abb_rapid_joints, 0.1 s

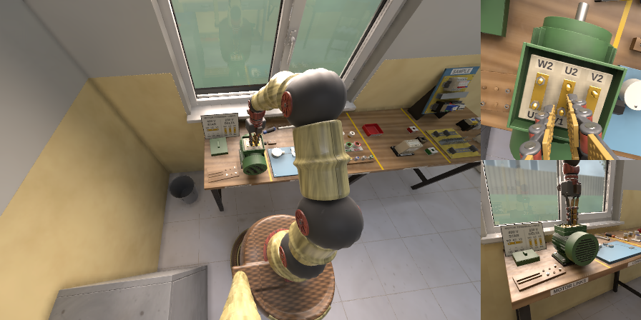R joints -5 15 31 89 0 45 168, 600 46 207, -1 0 -100, 29 -96 0, 14. Torso joints 254. Camera 46 185 950, 51 -6 -86, -11 -99 0
MoveAbsJ [-4.5,14.7,30.7,89.4,0.0,45.3,167.8], vmax, fine, tool0;
g_MoveTo 14.2;
Set_torso [254.5];

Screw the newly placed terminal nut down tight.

MoveAbsJ [-4.4,14.4,30.7,89.5,0.3,45.5,143.9], vmax, fine, tool0;
